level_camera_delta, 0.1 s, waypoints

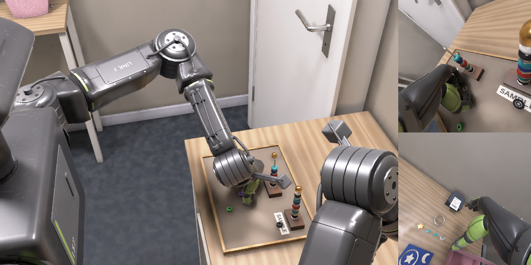R 249 548 337, 0 100 0, 99 0 17, 96, tips 15 -12 123, 21 106 124, 4 106 125, -13 107 122, -28 104 102. L 84 845 694, 0 100 0, -36 0 -93, 14, tips 17 -26 107, 17 -68 107, 6 -43 74, -10 -41 66, -22 -39 60. Base. Camera 853, -4 67 74, 100 5 0

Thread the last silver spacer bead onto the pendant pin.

R500500500500500500500 L499501500500500500493t500495500i500504501m500500500r500500500l500500500 B500500500
